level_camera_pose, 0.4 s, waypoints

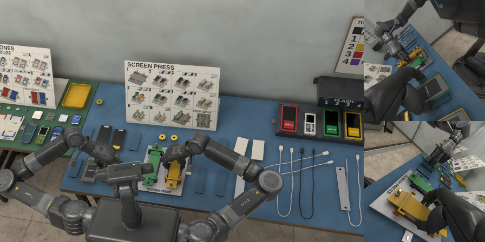R -123 1595 881, -1 100 2, -99 -2 16, 40, tips 15 18 125, 23 73 125, 6 73 126, -10 43 56, -22 42 50. L -398 1573 873, 2 100 0, -98 2 18, 54, tips 15 -12 125, 23 -81 126, 6 -81 125, -10 -43 56, -22 -42 51. Base. Camera 1635, -5 82 57, 100 6 0
R469899470499600502401498516040t500500500i500500500m500500500r500500500l500500500 L400893468502600500402502518054t500500500i500500500m500500500r500500500l500500500 B500500500

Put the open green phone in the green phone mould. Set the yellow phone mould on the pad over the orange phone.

R469899470498600502402498518037t500500501i501500500m500500501 L401893468502600500402502518040t500491500i500505499m500505499r500501500
